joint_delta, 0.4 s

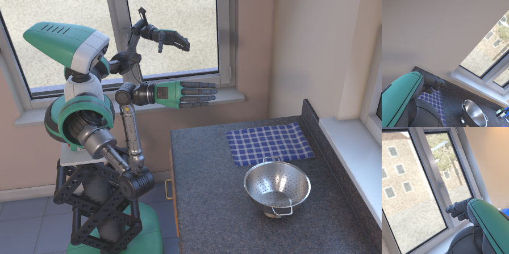R joints 53 50 28 123 35 -91 68, 425 -461 508, 93 21 -30, 33 -84 43, 96, tips 15 -12 123, 21 106 124, 4 106 125, -13 107 122, -28 104 102. L joints 50 51 -8 134 77 -62 94, 419 77 387, 8 -96 -26, -100 -7 -3, 96, tips 15 12 123, 21 -106 124, 4 -106 125, -13 -107 122, -28 -104 102. Torso joints 272. Camera 241 -1425 1114, 12 79 -60, 98 -20 -7

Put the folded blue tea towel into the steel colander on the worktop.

R531459399382549537300500 L499500500500500500499500
